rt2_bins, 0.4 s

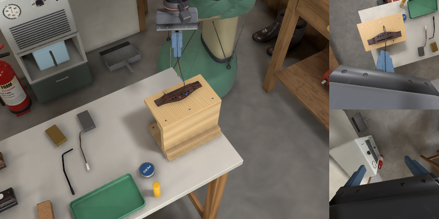R 767 3 1139, 0 0 -100, 0 100 0, 110. L 457 788 1139, 12 32 -94, 94 -34 0, 0. Camera 726 1457 1867, -18 -55 -81, -93 36 -3

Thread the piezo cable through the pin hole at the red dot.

0 128 128 128 128 128 128 0 131 118 132 143 122 128 255
